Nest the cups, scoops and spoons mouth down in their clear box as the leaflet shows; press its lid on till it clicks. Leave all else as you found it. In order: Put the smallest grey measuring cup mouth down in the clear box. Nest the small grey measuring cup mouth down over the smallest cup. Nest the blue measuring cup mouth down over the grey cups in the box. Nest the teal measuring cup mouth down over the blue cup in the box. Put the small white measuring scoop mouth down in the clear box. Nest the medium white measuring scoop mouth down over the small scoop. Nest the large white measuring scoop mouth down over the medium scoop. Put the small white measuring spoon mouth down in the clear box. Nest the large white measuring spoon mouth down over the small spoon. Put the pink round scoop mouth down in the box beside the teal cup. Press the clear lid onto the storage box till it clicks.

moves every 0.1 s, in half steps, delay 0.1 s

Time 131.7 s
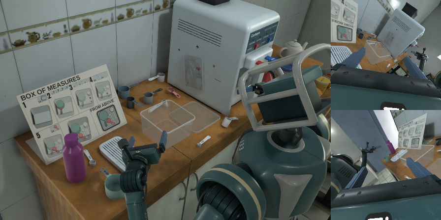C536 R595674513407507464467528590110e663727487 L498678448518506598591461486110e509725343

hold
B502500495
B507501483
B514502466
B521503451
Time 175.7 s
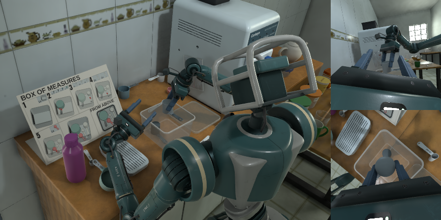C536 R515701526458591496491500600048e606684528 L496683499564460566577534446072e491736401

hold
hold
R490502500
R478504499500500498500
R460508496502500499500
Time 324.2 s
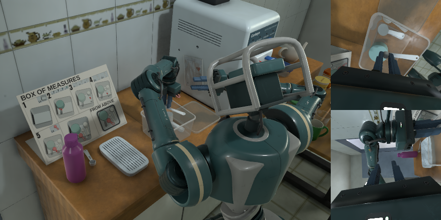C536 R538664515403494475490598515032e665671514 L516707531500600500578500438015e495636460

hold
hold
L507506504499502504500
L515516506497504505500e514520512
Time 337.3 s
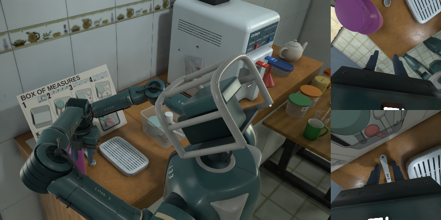C536 R433741483500600500585500552032e503659489 L444698433497600497599502483040e446627360

hold
R500498500500500500476
hold
hold
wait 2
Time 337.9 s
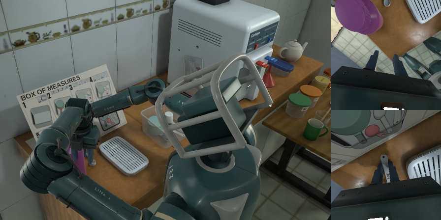C536 R433741483500600500585500552016e503659489 L444698433497600497599502483040e446627360

hold
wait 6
R500490498
R500476498
R500456500
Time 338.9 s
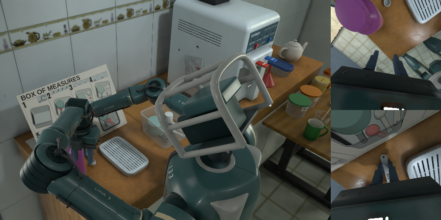C536 R433739483500600500585500552016e503659489 L444698433497600497599502483040e446627360

R501440502
R505422505
R511412507
R517406506499498504500
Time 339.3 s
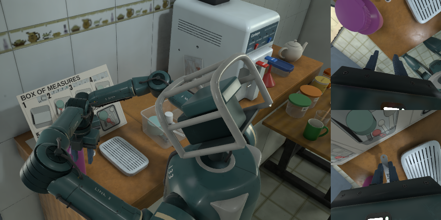C536 R433725484500600500585500552016e505652491 L444698433497600497599502483040e446627360

R526408502498496508500
R536410495498492516500
R545416486496490524500
R552418480495490530500
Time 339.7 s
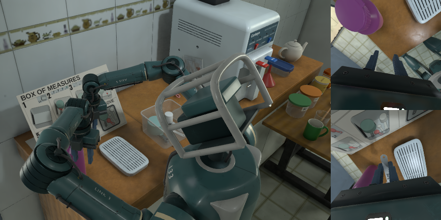C536 R441702483487599499582511557016e521636500 L444698433498600497599502483040e446627360

R555422477494488532500e605460541
R553426478497488530500
R548432479495488528500
R535450484497490522500
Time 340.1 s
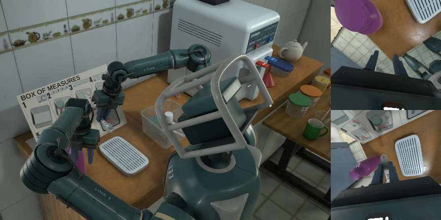C536 R453686478465593493571531563016e543630507 L444698433498600497599502483040e446627360

R523468491499494514500
R510484494
R502496499
hold
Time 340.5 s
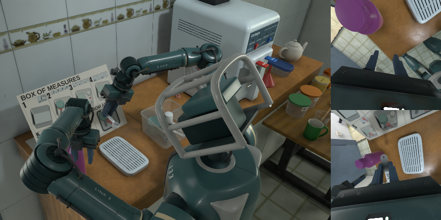C536 R456682477459591492567536564016e549630509 L444698433497600497599502483040e446627360

hold
R500500500 B500499499
B499495491
B498488477
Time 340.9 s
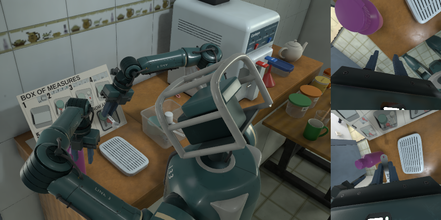C536 R457682477459591492568536564015e549630509 L444698433497600497598502483040e446627360

B496480462
B494474451
B494471446
B494471446
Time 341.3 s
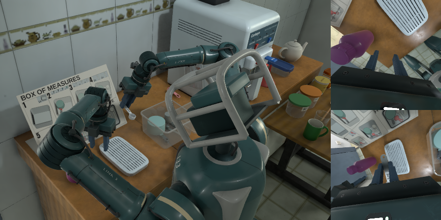C536 R475682495459591497575536555015e567630514 L457698453497600497596502471040e449627377

B495475453
B496481464
B497489479
B499495490
